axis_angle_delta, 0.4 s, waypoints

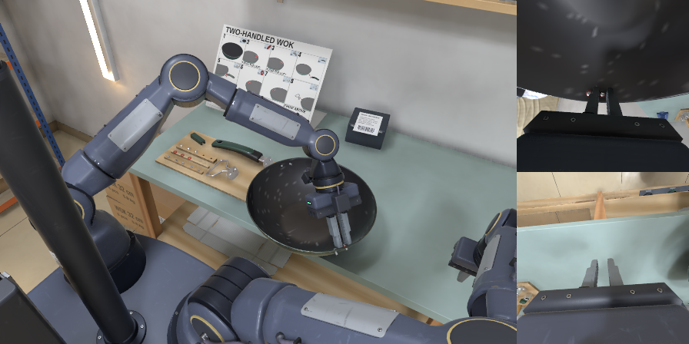R 405 -534 101, 31 0 -95, 0 100 0, 18. L 375 -277 85, -33 -49 -80, 81 -58 2, 13. Base. Camera -153 -374 746, 63 38 -67, 52 -86 0

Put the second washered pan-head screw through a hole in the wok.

right position: 0.0 0.0 0.0
left position: 0.2 0.2 0.1; rotation: -0.95 0.07 -0.29 0.2; gripper: 1.3
base: 0.0 0.0 0.0
